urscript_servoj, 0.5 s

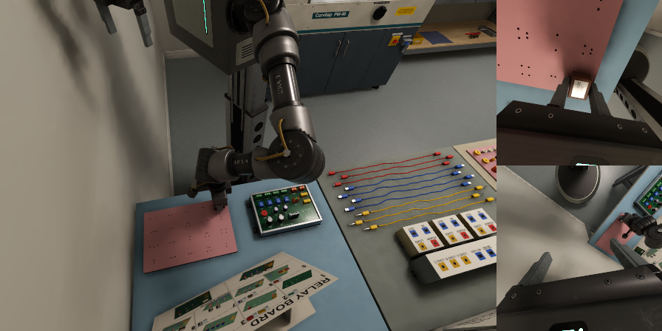R joints 161 -12 -126 107 -14 52 -156, 355 61 513, 0 0 -100, -34 94 0, 110. L joints 58 58 -101 114 -60 -30 -68, 336 364 31, 0 0 -100, -47 -88 0, 36. Torso joints 922. Camera 560 717 813, -43 -42 -80, -74 67 5
servoj([2.8059, -0.2115, -2.1995, 1.8613, -0.2444, 0.8997, -2.7312]) # right
rq_move(0) # right
servoj([1.0142, 1.0074, -1.7622, 1.9954, -1.0452, -0.5309, -1.1884]) # left
rq_move(171) # left
set_torso([0.922])

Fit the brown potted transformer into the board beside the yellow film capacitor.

servoj([2.8075, -0.2097, -2.1990, 1.8626, -0.2443, 0.9005, -2.7312]) # right
servoj([1.0674, 1.0213, -1.7809, 2.0459, -1.0838, -0.5167, -1.1289]) # left
rq_move(190) # left
